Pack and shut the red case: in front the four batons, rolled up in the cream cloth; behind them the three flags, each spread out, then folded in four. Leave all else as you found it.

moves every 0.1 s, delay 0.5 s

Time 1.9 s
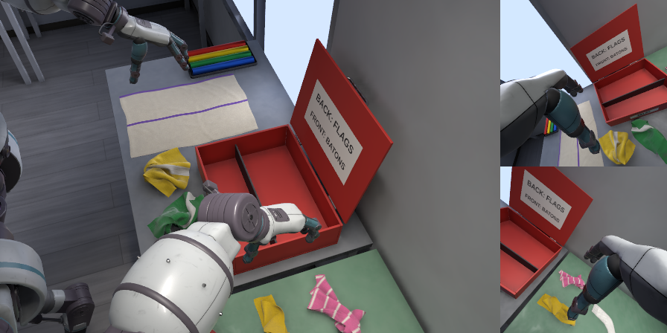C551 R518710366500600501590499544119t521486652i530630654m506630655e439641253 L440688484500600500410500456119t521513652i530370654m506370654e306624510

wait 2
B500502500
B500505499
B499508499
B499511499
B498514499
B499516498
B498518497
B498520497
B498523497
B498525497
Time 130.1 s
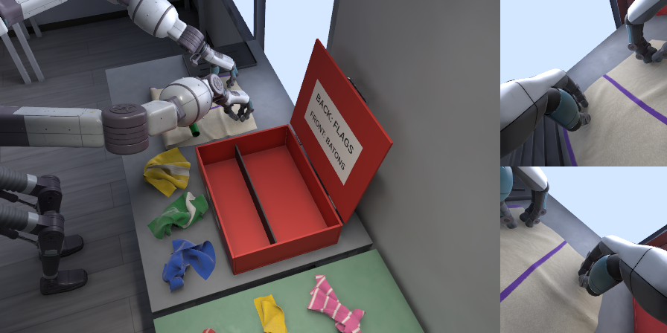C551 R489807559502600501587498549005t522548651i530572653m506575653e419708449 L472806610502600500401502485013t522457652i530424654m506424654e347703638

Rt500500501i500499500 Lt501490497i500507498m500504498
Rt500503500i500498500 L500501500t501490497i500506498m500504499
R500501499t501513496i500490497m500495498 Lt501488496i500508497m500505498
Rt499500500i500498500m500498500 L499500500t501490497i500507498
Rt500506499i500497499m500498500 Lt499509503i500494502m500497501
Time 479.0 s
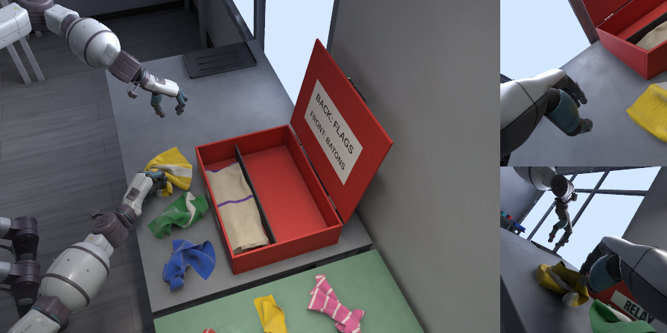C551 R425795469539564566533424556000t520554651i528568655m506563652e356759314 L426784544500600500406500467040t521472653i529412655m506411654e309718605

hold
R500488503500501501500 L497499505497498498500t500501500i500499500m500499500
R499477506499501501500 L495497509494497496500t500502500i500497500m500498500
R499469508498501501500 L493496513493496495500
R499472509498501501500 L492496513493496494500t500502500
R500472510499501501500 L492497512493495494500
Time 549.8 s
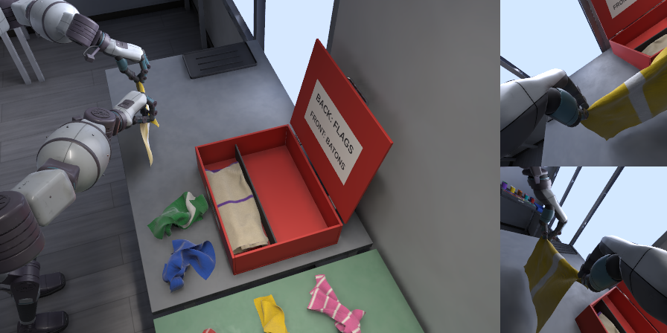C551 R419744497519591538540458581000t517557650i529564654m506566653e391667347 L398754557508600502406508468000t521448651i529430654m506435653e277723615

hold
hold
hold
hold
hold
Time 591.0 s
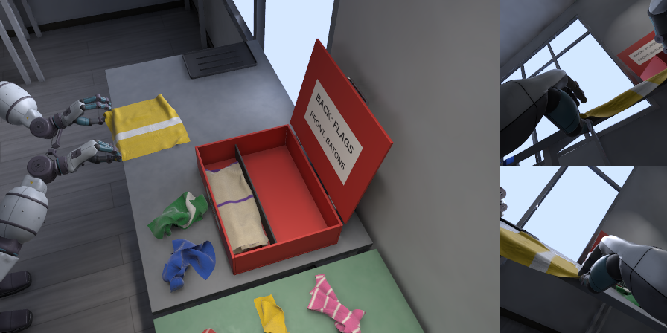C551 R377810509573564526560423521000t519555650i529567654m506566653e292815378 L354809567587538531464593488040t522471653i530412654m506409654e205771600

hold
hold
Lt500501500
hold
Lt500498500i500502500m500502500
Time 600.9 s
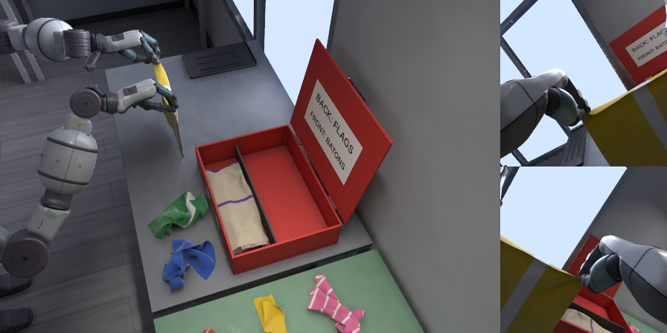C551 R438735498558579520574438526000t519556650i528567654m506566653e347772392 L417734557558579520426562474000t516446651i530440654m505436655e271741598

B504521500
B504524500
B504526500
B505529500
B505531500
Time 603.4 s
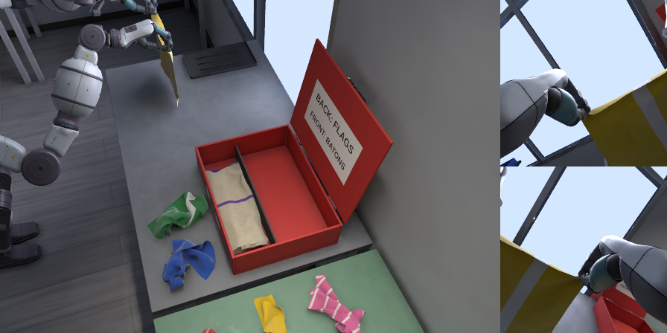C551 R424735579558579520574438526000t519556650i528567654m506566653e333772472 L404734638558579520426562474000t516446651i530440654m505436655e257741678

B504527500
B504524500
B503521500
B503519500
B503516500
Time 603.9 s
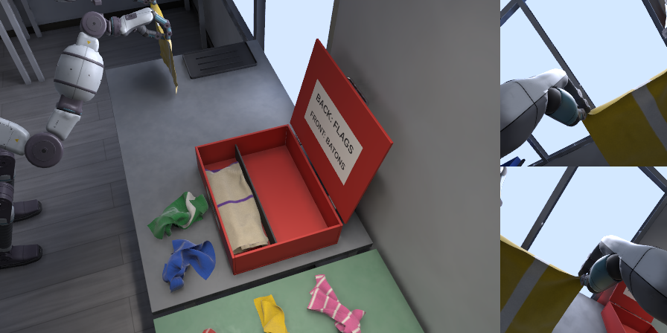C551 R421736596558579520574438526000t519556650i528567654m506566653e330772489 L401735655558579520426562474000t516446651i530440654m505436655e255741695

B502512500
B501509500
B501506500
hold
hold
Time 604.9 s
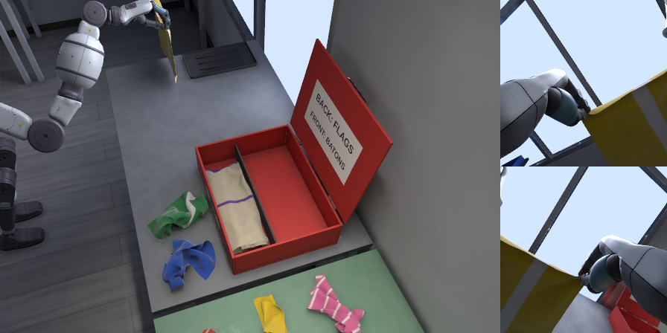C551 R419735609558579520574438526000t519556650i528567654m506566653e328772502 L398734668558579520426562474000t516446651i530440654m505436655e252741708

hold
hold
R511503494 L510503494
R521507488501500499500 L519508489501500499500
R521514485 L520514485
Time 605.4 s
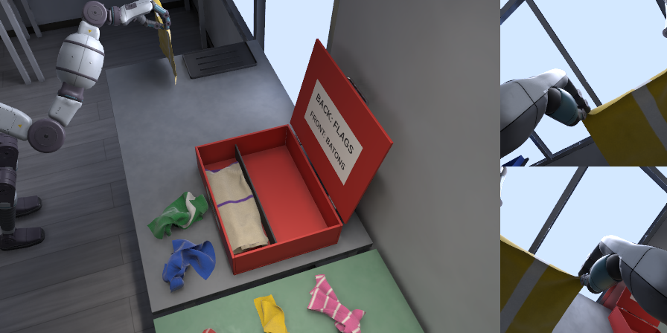C551 R419735609558579520574438526000t519556650i528567654m506566653e328772502 L398734668558579520426562474000t516446651i530440654m505436655e252741708

R511519486501500499500 L511518487501499498500
R497522489500499498500 L497521489
R487523491 L486524491500500498500e489515501
R481525491501500498500 L481524492501500498500e485514504
R481524491e482518483 L481525492e484514504
R481524492501500499500e483516484 L481525492501500499500e484515503
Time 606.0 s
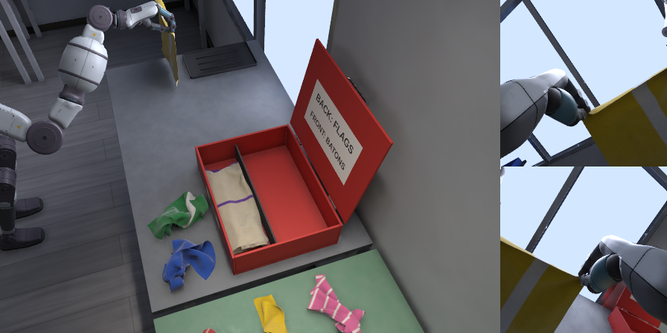C551 R425739604559578521574438526000t519556650i528567654m506566653e326774498 L405738663559578521426562474000t516446651i530440654m505436655e258744704

R481522493500500498500e483515485 L481522493e483514503
R480522493 L480522493500500499500e483513503
R480519493500500499500 L480519494500500498500e484512503
R481518493501500499500 L480519494e484511503
R481519494 L481519494501500499500e485511502
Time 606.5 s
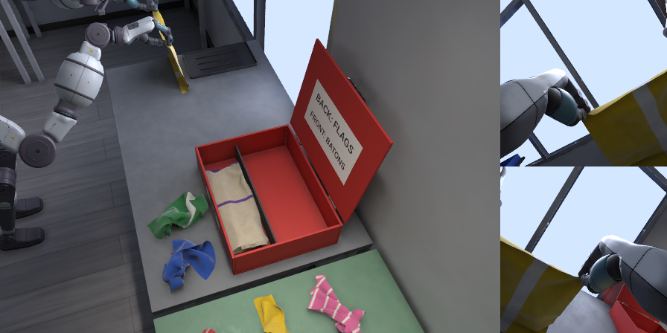C551 R419751600561576522572435525000t519555650i528567654m506566653e318783490 L398750659561576522428565475000t516446651i530440654m505436655e251752704

R481518494500501498500 L481517493e485510501
R480518493 L480519493501500499500e485511501
R480518493500500499500 L480517494e485510502
R480517493501500499500 L480518494500500498500e485510501
R481518493501500499500 L481518493
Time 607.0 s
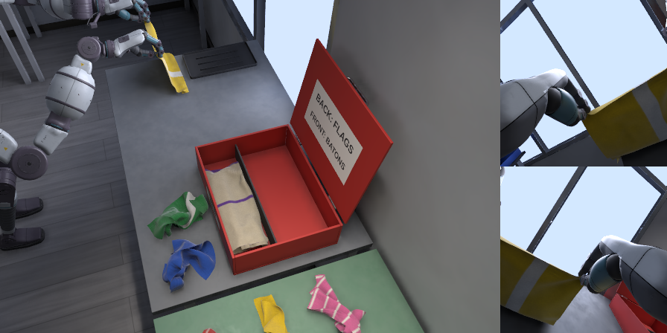C551 R409761596563574523570433525000t519555650i528567654m506566653e309790483 L388760655563574522430567475000t516447651i530440654m505436655e243758706

R480519493500500498500 L480519493501500499500
R480519493 L480519493501499499500
R480520493500500499500 L480519493
R481520493501500499500e478509487 L480520493501500499500e484509500
R481520493e478509487 L480520493501500498500e484507501
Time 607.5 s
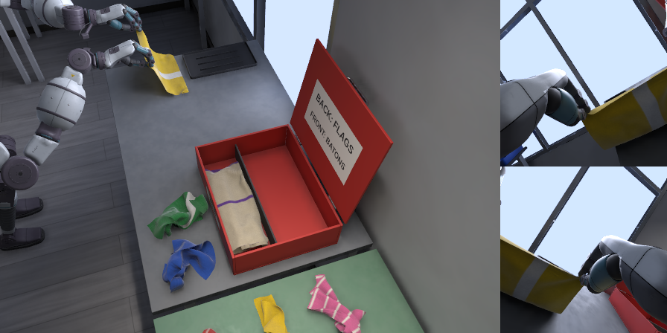C551 R399770593565573523569431524000t519555650i528567654m506566653e299797477 L378769652565573522432569476000t516447651i530440654m505436655e235764707

R480520493501500498500e477509488 L480521493
R480522493 L481522493500500499500
R480522493 L481521494501500499500
R481522493500501499500 L481522493
R482522493500501498500 L481523493501500499500
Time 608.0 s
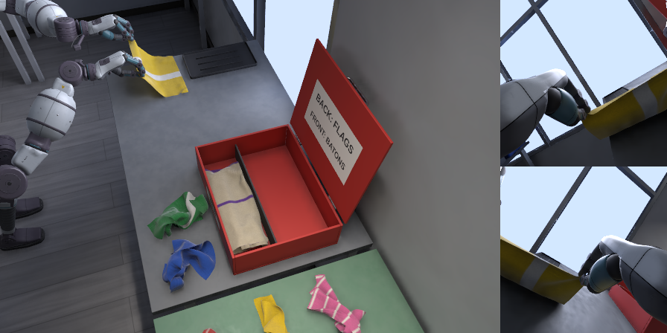C551 R389779589566571524567429524000t519555650i528567654m506566653e288802471 L368778649567571524433571477000t516447651i530440654m505436655e227769706

R482523493 L481523493500500498500
R481522493501500499500e475505489 L481522494e485508498
R480521493501500499500 L480522493501500499500e486507498
R480519493501500498500 L480519493501500499500e486506498
R479518493 L478517492501499498500e485508497
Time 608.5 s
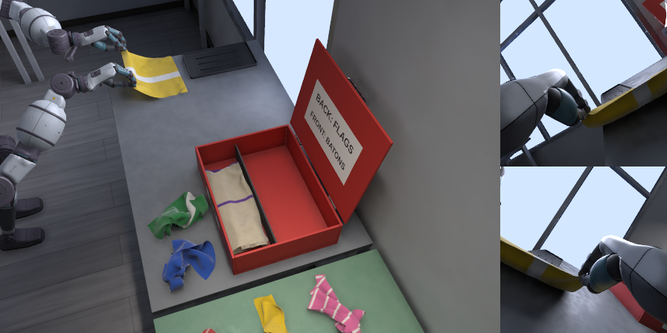C551 R379790586568569524565428523000t519555650i528567654m506566653e275807466 L358789645568569524435572477000t516447651i530440654m505436655e218774705

R477513492500500498500 L476512492
R475510491 L475511491
R474508490500500499500 L474509492501500499500
R474508490501500499500e474500488 L474508491501500498500e484503500
R476512491501500498500e473500489 L476511491
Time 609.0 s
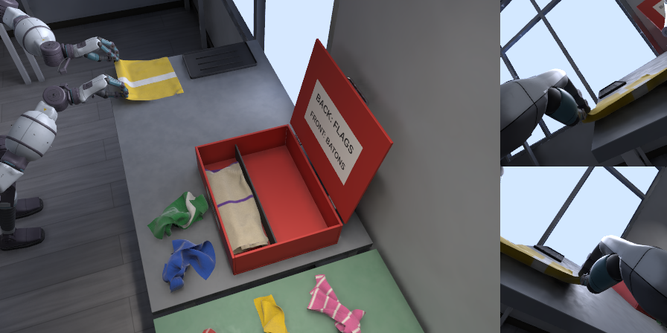C551 R369800582570567525563426522000t519555650i528567654m506566653e262810461 L349799641570567525437574478000t516447651i530440654m505436655e211778704

R480514493 L480514492500500499500
R488511496 L488511496
R495505498 L495506499
hold
hold
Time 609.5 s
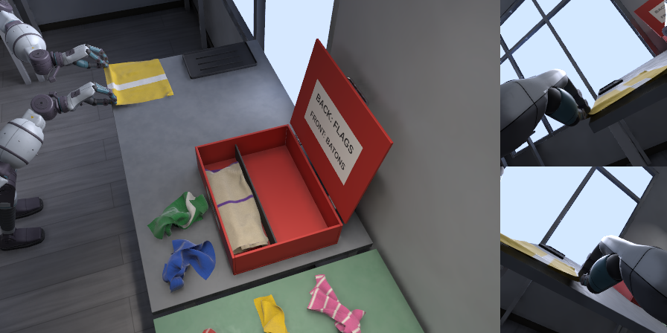C551 R357805578571565526562424522000t519555650i528567654m506566653e249811456 L336804637572565526439576478000t516447651i530440654m505436655e203780704

hold
hold
hold
R500499500 L499499501
hold
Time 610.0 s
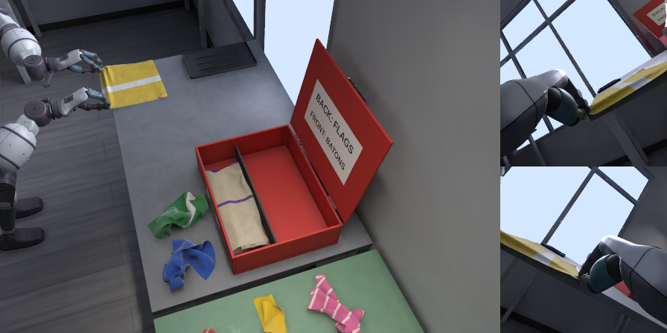C551 R352809576572564526561423521000t519555650i528567654m506565653e244811454 L332808636572564526439576478000t516447651i530440654m505436655e200781703

L499499501
hold
R500500500
hold
R503492501 L503492501
R509479502499500501500 L509478503500500501500
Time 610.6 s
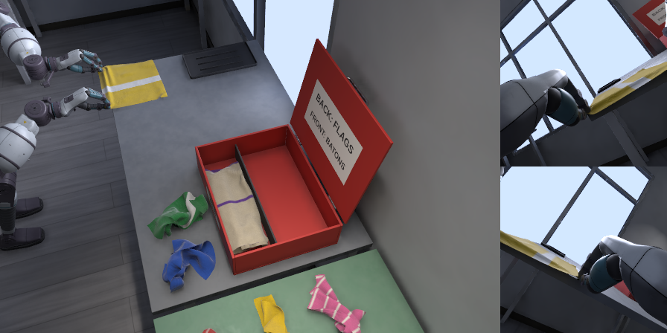C551 R352808577572564526561423521000t519555650i528567654m506565653e244811454 L331807636572565526439576478000t516447651i530440654m505436655e200781703

R515467503499500502500e532495503 L515467506e514489507
R519464505e538494505 L519465507499500502500e518486508
R522466507499500502500e538494508 L521467508499500503500e519487507
R524468508499500502500e538494511 L523468508e520488506
R525468508499500502500e539493513 L525469509499500502500
R527470509500500502500e539493514 L527471510499500502500
R529471509500500502500e539492516 L529471510499500502500
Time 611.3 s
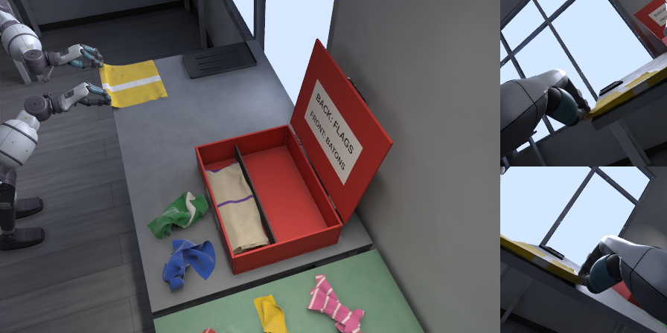C551 R356799578571566525562425522000t519555650i528567654m506566653e254809456 L335798637571565525439576478000t516447651i530440654m505436655e205777705

R530472510499500502500e538490516 L530472510499500502500
R530472509499500502500e537489517 L530472511499500502500
R530472509e536488517 L529471511500500502500
R529472509500500502500e535487517 L528472510500500502500
R528471509499500502500e535485517 L528471510499500502500
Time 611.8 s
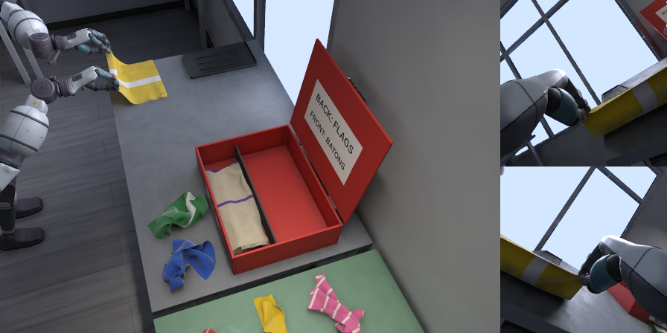C551 R368784582569568525564427523000t519555650i528567654m506566653e274806462 L347783641569568524435573477000t516447651i531440654m505436655e215772708

R528470509499500502500e534484518 L528471510499500502500
R527471509499500502500e532484518 L527471509499500502500
R527470509500500502500e531483518 L527470509499500502500
R527471508500500502500e530481517 L527471509499500502500
R528470508500500502500 L528471509499500502500
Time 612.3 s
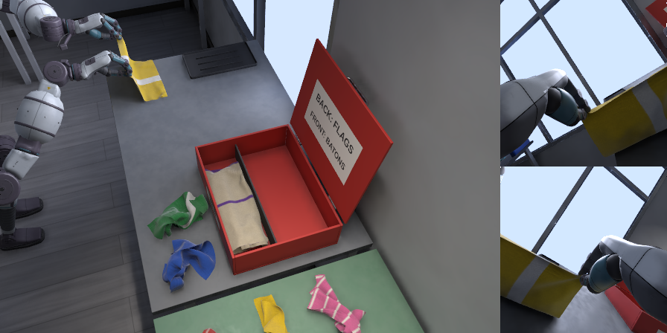C551 R383770587566571524567430524000t519555650i528567654m506566653e292800471 L362769646566571524433570477000t516447651i531440654m505436655e227765708

R529471508499500502500 L528471509500500502500
R530471508 L529471509500500502500
R530471508499500501500 L530472509499500502500e525482496
R531473508500500502500 L531473509e525481495
R533475508500500502500 L532475509499500502500
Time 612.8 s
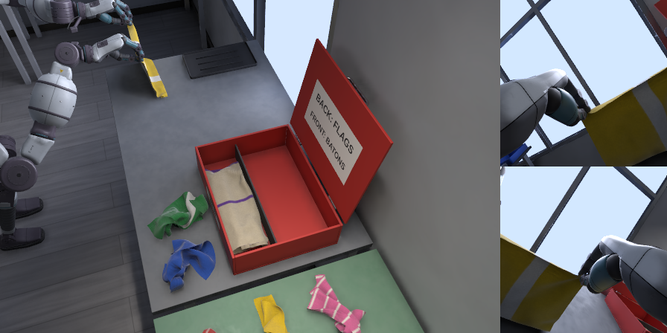C551 R396756591564574523570433525000t519555650i528567654m506566653e307791480 L375755651564574523430567475000t516447651i531440654m505436655e239758708

R535479509500501502500 L534479509
R536483510499501502500e521478519 L536484511499500502500
R538490512e519479518 L537491512499500502500
R539495513500500501500 L539496513
R531500510500500501500 L531500511500500501500e517492491
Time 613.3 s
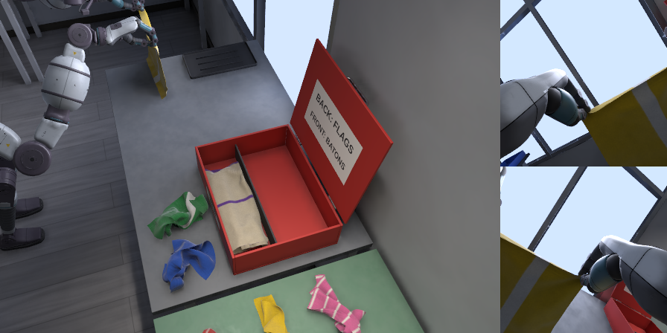C551 R411742595561576522572435526000t519555650i528567654m506566653e320781489 L390741655561576522428565475000t516447651i531440654m505436655e252749705

R517500505 L517501506
hold
hold
hold
R501501500
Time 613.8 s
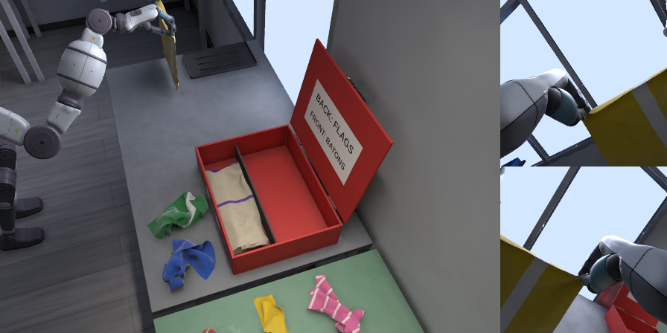C551 R428736601558579521574438526000t519555650i528567654m506566653e328771499 L408735660558579521426562474000t516446651i531440654m505436655e263744700

L501501501
hold
hold
hold
hold
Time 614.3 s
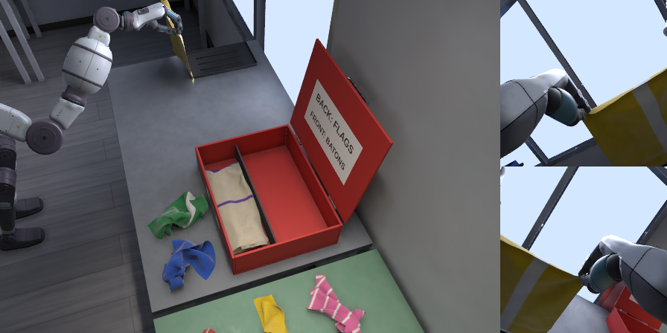C551 R431736601558579521574438526000t519555650i528567654m506566653e329771499 L410735661558579521426562474000t516446651i531440654m505436655e263744700

hold
hold
hold
hold
hold
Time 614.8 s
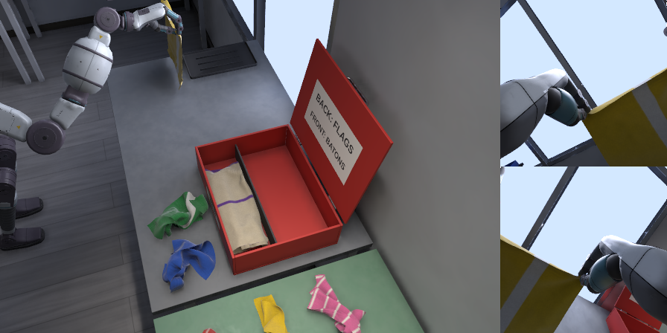C551 R431736602558579521574438526000t519555650i528567654m506566653e329771499 L410735661558579521426562474000t516446651i531440654m505436655e263744700

hold
hold
hold
hold
hold
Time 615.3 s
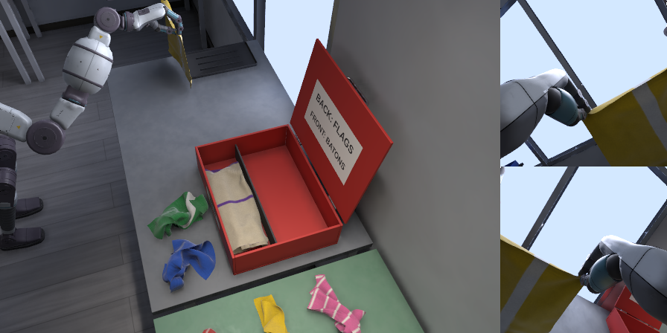C551 R431736602558579521574438526000t519555650i528567654m506566653e329771499 L410735661558579521426562474000t516446651i531440654m505436655e263744700

hold
hold
hold
hold
R497501498 L496502499
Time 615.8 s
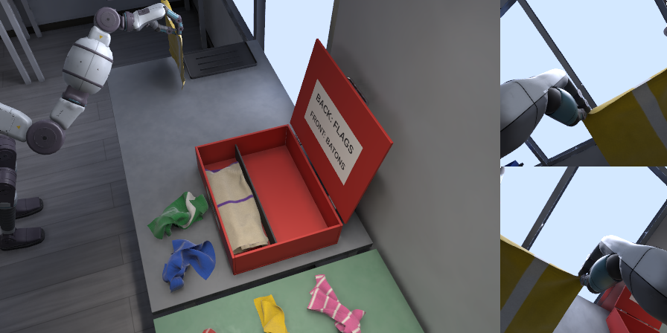C551 R431736602558579521574438526000t519555650i528567654m506566653e329771499 L410735661558579521426562474000t516446651i531440654m505436655e263744700

R493503497 L493503498
R489506496 L489505496
R487507495500500499500 L487506496500500499500
R486508494 L485509495
R485508494500500499500 L485510495501500499500
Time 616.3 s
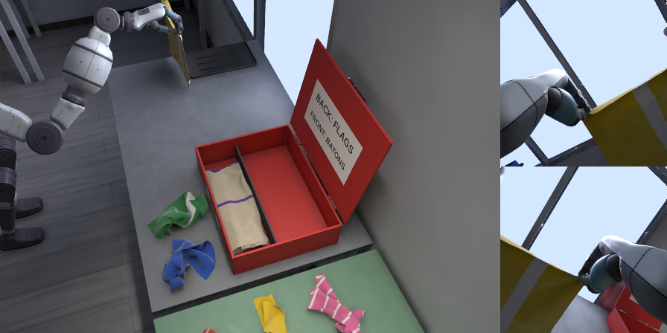C551 R431736602558579521574438526000t519555650i528567654m506566653e328771499 L410735661558579521426562474000t516446651i531440654m505436655e263744700

R484510494 L485509495
R484511494500500499500 L484512495e488506505
R484513494501500499500 L483512494500500499500e488506505
R483514494501500499500 L482514494e486508505
R481517493500500499500 L481517494500500499500e486511504
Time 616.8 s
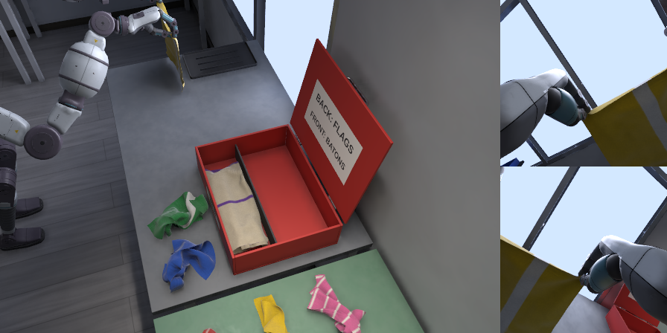C551 R425739599559578521573437526000t519555650i528567654m506566653e325776495 L404738659559578521426563474000t516446651i531440654m505436655e259748702

R481517493 L481517494501499499500e485511504
R480519493500500499500 L480520493501499499500
R479520492501500498500 L479520492501500498500
R477524491e479517482 L477523492
R476526491501500498500e477516481 L475525492501500498500
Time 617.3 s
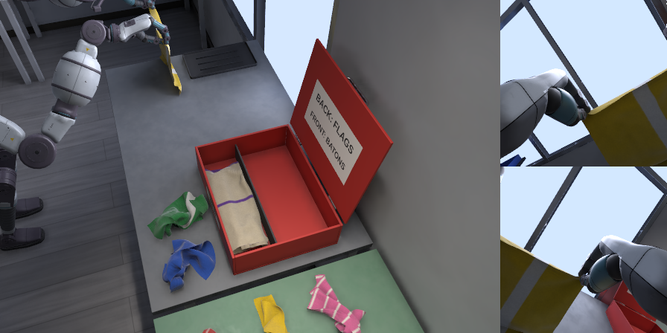C551 R417745596561577522572436525000t519555650i528567654m506566653e318782490 L396744656561577521428564475000t516446651i531440654m505436655e252752704

R475526491 L475527492
R474528491500500498500 L474529491501500498500
R474529490500500498500 L474529491e478514502
R475530491501500498500 L474530491501500498500e478513502
R475529491501501498500 L475529491e479514500
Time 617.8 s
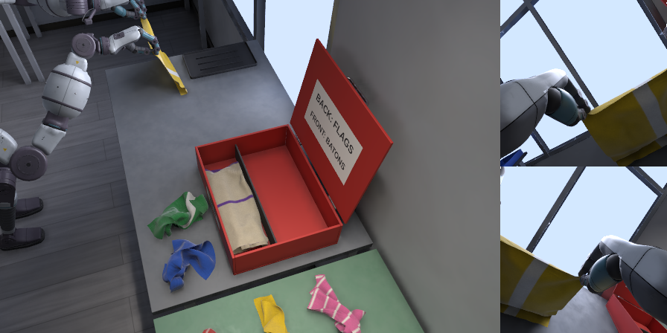C551 R406756593563575523570433525000t519555650i528567654m506566653e308790481 L385754652563575522430566475000t516447651i531440654m505436655e243759705

R475530491500501498500 L475530491501500498500e478516499
R475529491500500498500 L475529492501499498500e478515498
R475530491501500498500 L475530491501499498500e478514499
R475529491501500498500 L475529491501500498500
R475530491e466512485 L474530491
